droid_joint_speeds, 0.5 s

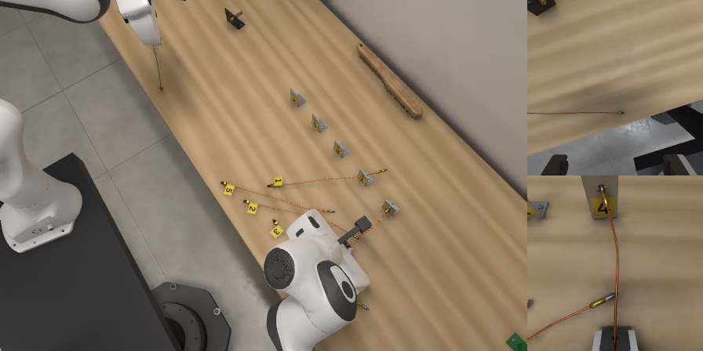R joints -60 77 76 131 -129 63 -94, 618 -192 16, 60 -1 -80, -1 -100 0, 2. L joints 61 -30 -71 135 -30 56 -190, 533 468 211, 7 -6 -100, -33 -94 3, 80. Camera 402 -320 954, 16 37 -91, 83 -55 -8

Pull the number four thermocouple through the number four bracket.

[-0.03, -0.01, -0.02, -0.01, 0.01, -0.14, -0.16, 0.93, 0.00, 0.00, 0.00, 0.00, 0.00, 0.00, 0.00, 0.00]
